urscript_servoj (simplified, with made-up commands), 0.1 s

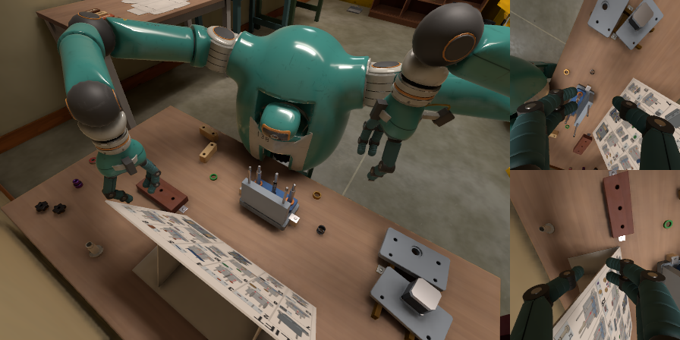R joints 102 69 -78 97 -76 90 75, 487 -238 202, 0 0 -100, -90 43 0, 31, tips 0 -25 145, 12 24 146, -12 24 147. L joints 111 83 -59 121 -55 105 83, 320 224 333, -1 0 -100, 98 21 -1, 50, tips 0 34 146, 12 -33 147, -12 -33 146. Torso joints 473. Base. Camera 723 106 682, -63 -19 -75, -34 94 6
right: servoj([1.7883, 1.2118, -1.3691, 1.6874, -1.3257, 1.5703, 1.3034])
right: rq_move(192)
right: set_thumb([0.000, -0.025, 0.145])
right: set_index([0.012, 0.024, 0.146])
right: set_middle([-0.012, 0.024, 0.147])
left: servoj([1.9364, 1.4413, -1.0294, 2.1170, -0.9623, 1.8348, 1.4538])
left: rq_move(154)
left: set_thumb([0.000, 0.034, 0.146])
left: set_index([0.012, -0.033, 0.147])
left: set_middle([-0.012, -0.033, 0.146])
set_torso([0.473])
set_base([0.000, 0.000, 0.0000])

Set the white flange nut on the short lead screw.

right: servoj([1.7464, 1.1966, -1.3669, 1.5438, -1.3549, 1.5723, 1.0163])
right: rq_move(191)
right: set_index([0.012, 0.023, 0.147])
right: set_middle([-0.012, 0.023, 0.146])
left: rq_move(155)
left: set_thumb([0.000, 0.033, 0.145])
left: set_middle([-0.012, -0.032, 0.146])
